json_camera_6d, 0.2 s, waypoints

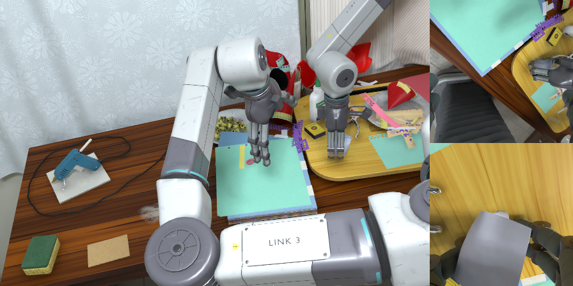R 317 14 1311, 14 77 62, -21 64 -74, 26, tips 0 -23 145, 12 21 146, -12 20 146. L 132 -28 1067, 35 50 79, 48 -82 31, 126, tips 0 75 145, 12 -74 147, -12 -74 147. Camera 917, -14 -77 -62
{"right": {"position": [0.317, 0.014, 1.311], "rotation": [0.967, 0.024, -0.252, -0.209, 0.639, -0.740], "gripper": 0.026, "thumb": [0.000, -0.023, 0.145], "index": [0.012, 0.021, 0.146], "middle": [-0.012, 0.020, 0.146]}, "left": {"position": [0.132, -0.028, 1.067], "rotation": [-0.803, -0.274, 0.529, 0.482, -0.820, 0.308], "gripper": 0.126, "thumb": [0.000, 0.075, 0.145], "index": [0.012, -0.074, 0.147], "middle": [-0.012, -0.074, 0.147]}}

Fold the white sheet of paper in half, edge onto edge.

{"right": {"position": [0.317, 0.015, 1.312], "rotation": [0.967, 0.023, -0.253, -0.209, 0.639, -0.740], "gripper": 0.032, "thumb": [0.000, -0.025, 0.146], "index": [0.012, 0.024, 0.147], "middle": [-0.012, 0.025, 0.147]}, "left": {"position": [0.132, -0.028, 1.067], "rotation": [-0.803, -0.274, 0.529, 0.482, -0.820, 0.308], "gripper": 0.126, "thumb": [0.000, 0.075, 0.145], "index": [0.012, -0.074, 0.147], "middle": [-0.012, -0.074, 0.147]}}
